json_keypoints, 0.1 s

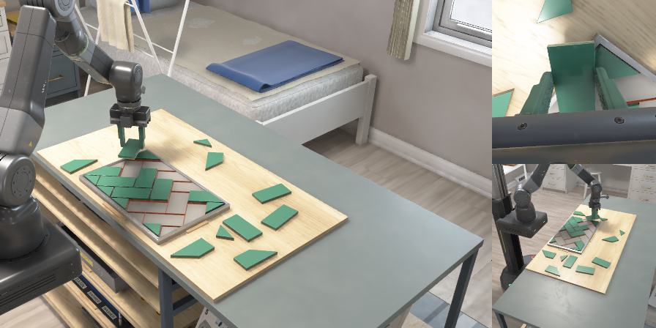R 530 197 69, 0 1 -100, 62 -78 0, 49. Base. Camera -312 -1179 970, 59 62 -52, 73 -68 3
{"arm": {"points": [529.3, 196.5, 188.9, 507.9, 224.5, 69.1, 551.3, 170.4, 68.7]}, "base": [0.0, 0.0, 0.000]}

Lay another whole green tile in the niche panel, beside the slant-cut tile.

{"arm": {"points": [498.3, 154.9, 185.2, 476.7, 178.3, 65.1, 520.8, 131.3, 65.3]}, "base": [0.0, -0.1, 0.000]}
